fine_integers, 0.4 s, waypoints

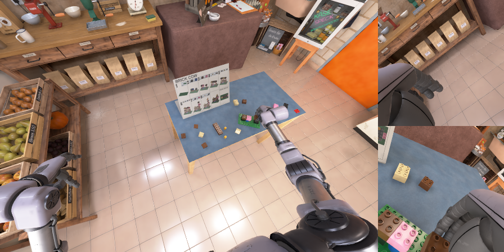R 471 -663 79, 0 1 -100, 81 -59 -1, 25, tips 14 25 124, 22 65 125, 5 65 125, -12 42 56, -28 40 51. L 470 364 307, 0 0 -100, -100 0 0, 96, tips 15 12 123, 26 -105 124, 5 -106 125, -16 -106 122, -40 -102 103. Base. Head -23 62. Camera 219 -25 842, 43 -18 -88, -39 -92 0
47121,-66298,7865,-27922,-14218,-44,2549,1437,2464,12436,2205,6486,12544,500,6540,12493,-1171,4212,5563,-2764,3967,5096,47037,36391,30722,22214,-22206,16,9600,1502,1197,12309,2592,-10542,12444,500,-10619,12530,-1612,-10633,12168,-3972,-10202,10319,0,0,0,-3992,10834

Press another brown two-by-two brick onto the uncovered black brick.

46451,-68402,5265,-28212,-13808,86,1116,1895,5888,11154,2006,4597,11849,500,4958,11803,-1158,4216,5555,-2741,3975,5089,47057,36396,30777,22218,-22208,-4,9600,1500,1195,12310,2592,-10541,12444,500,-10617,12530,-1612,-10633,12168,-3972,-10201,10319,16,-51,-1,-3966,10834
